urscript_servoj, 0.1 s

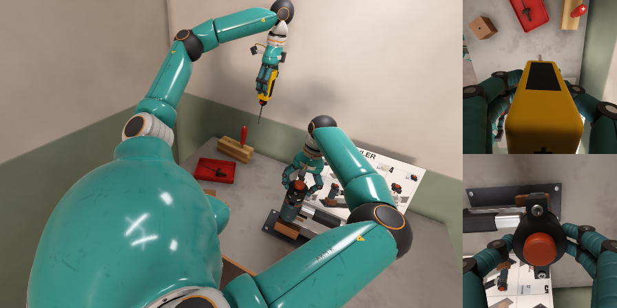R joints 108 23 -72 73 97 -93 -55, 476 75 231, 0 2 -100, -62 78 1, 53, tips 0 -37 145, 12 33 146, -12 33 147. L joints 138 78 -100 74 -62 110 58, 467 360 464, -1 1 -100, 83 55 0, 36, tips 0 28 145, 12 -25 146, -12 -25 147. Torso joints 467. Base. Camera 26 -300 754, 35 71 -61, 92 -38 8
servoj([1.8929, 0.3968, -1.2570, 1.2782, 1.6844, -1.6175, -0.9560]) # right
rq_move(148) # right
set_thumb([0.000, -0.037, 0.145]) # right
set_index([0.012, 0.033, 0.146]) # right
set_middle([-0.012, 0.033, 0.147]) # right
servoj([2.4041, 1.3630, -1.7407, 1.2993, -1.0834, 1.9213, 1.0139]) # left
rq_move(182) # left
set_thumb([0.000, 0.028, 0.145]) # left
set_index([0.012, -0.025, 0.146]) # left
set_middle([-0.012, -0.025, 0.147]) # left
set_torso([0.467])
set_base([0.000, 0.000, 0.0000])

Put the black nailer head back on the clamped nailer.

servoj([1.8853, 0.3955, -1.2598, 1.2806, 1.6787, -1.6119, -0.9551]) # right
rq_move(178) # right
set_thumb([0.000, -0.012, 0.139]) # right
set_index([0.012, 0.013, 0.142]) # right
set_middle([-0.012, 0.013, 0.142]) # right
servoj([2.4048, 1.3615, -1.7404, 1.2975, -1.0833, 1.9231, 1.0139]) # left
rq_move(213) # left
set_thumb([0.000, 0.003, 0.136]) # left
set_index([0.012, -0.007, 0.140]) # left
set_middle([-0.012, -0.007, 0.141]) # left
